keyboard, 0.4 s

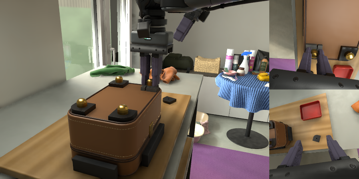R 152 71 764, -47 88 4, 32 13 94, 63. L 42 161 545, 0 100 0, -89 0 45, 18. Base. Camera 319, 0 33 95, 100 0 0

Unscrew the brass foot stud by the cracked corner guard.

L> q46 x9
